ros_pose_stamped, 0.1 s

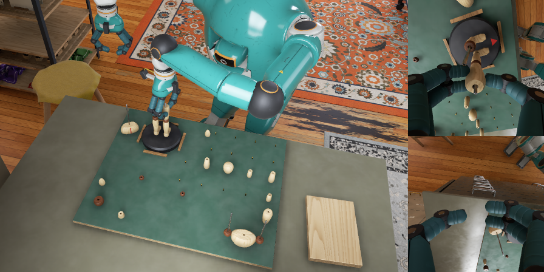R 422 -269 192, 0 0 -100, -64 76 0, 24, tips 0 -21 130, 12 20 130, -12 20 131. L 457 20 142, 1 0 -100, -98 -18 -1, 18, tips 0 19 129, 12 -16 131, -12 -16 131. Base. Camera 1025 646 990, -51 -42 -75, -68 73 5
right_pose: {position: {x: 0.4217, y: -0.2686, z: 0.1922}, orientation: {x: 0.343, y: -0.939, z: 0.000, w: 0.002}}
right_gripper: {position: 0.0238}
right_thumb: {thumb_x: 0.0000, thumb_y: -0.0210, thumb_z: 0.1297}
right_index: {index_x: 0.0115, index_y: 0.0199, index_z: 0.1304}
right_middle: {middle_x: -0.0115, middle_y: 0.0199, middle_z: 0.1312}
left_pose: {position: {x: 0.4574, y: 0.0197, z: 0.1424}, orientation: {x: -0.769, y: 0.639, z: -0.004, w: 0.005}}
left_gripper: {position: 0.0176}
left_thumb: {thumb_x: 0.0000, thumb_y: 0.0190, thumb_z: 0.1293}
left_index: {index_x: 0.0115, index_y: -0.0160, index_z: 0.1308}
left_middle: {middle_x: -0.0115, middle_y: -0.0156, middle_z: 0.1306}
base: {forward: 0.0000, left: 0.0000, turn_left: 0.000}

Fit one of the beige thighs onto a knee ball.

right_pose: {position: {x: 0.4217, y: -0.2684, z: 0.1924}, orientation: {x: 0.343, y: -0.939, z: 0.000, w: 0.002}}
right_gripper: {position: 0.0240}
right_thumb: {thumb_x: 0.0000, thumb_y: -0.0216, thumb_z: 0.1297}
right_index: {index_x: 0.0115, index_y: 0.0200, index_z: 0.1303}
right_middle: {middle_x: -0.0115, middle_y: 0.0200, middle_z: 0.1311}
left_pose: {position: {x: 0.4574, y: 0.0197, z: 0.1434}, orientation: {x: -0.769, y: 0.639, z: -0.004, w: 0.005}}
left_gripper: {position: 0.0179}
left_thumb: {thumb_x: 0.0000, thumb_y: 0.0200, thumb_z: 0.1293}
left_index: {index_x: 0.0115, index_y: -0.0170, index_z: 0.1308}
left_middle: {middle_x: -0.0115, middle_y: -0.0166, middle_z: 0.1305}
